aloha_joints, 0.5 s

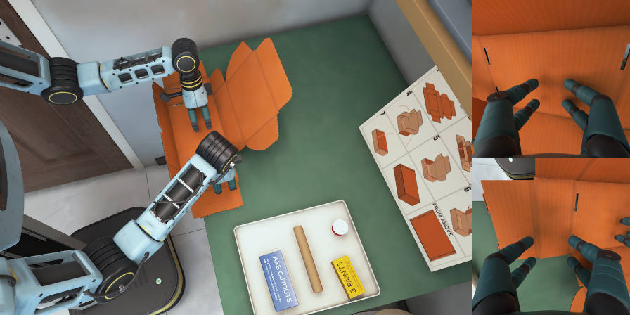R joints 22 -3 -23 81 17 -95 -56, 486 -45 52, 4 21 -98, 15 96 22, 50, tips 18 -33 131, 19 33 131, -19 33 131, -19 -33 132. L joints 25 6 -15 73 26 -95 -87, 499 145 25, -5 -25 -97, 17 95 -25, 36, tips 18 26 132, 19 -26 131, -19 -26 131, -19 26 131. Torso joints 763. Base. Camera 411 -405 901, 14 41 -90, 92 -40 -4
[0.428, 0.108, -0.256, 1.281, 0.456, -1.662, -1.513, 0.33, 0.018, 0.026, 0.132, 0.019, -0.026, 0.131, -0.019, -0.026, 0.131, -0.019, 0.026, 0.131, 0.392, -0.047, -0.405, 1.412, 0.294, -1.662, -0.972, 0.45, 0.018, -0.033, 0.131, 0.019, 0.033, 0.131, -0.019, 0.033, 0.131, -0.019, -0.033, 0.132, 0.763, 0.000, 0.000, 0.000]

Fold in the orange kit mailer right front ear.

[0.420, 0.107, -0.251, 1.269, 0.462, -1.645, -1.520, 0.37, 0.019, 0.031, 0.133, 0.019, -0.027, 0.132, -0.019, -0.026, 0.131, -0.019, 0.028, 0.132, 0.394, -0.030, -0.395, 1.417, 0.303, -1.677, -0.984, 0.45, 0.018, -0.034, 0.131, 0.019, 0.032, 0.131, -0.019, 0.034, 0.131, -0.019, -0.033, 0.132, 0.763, 0.000, 0.000, 0.000]
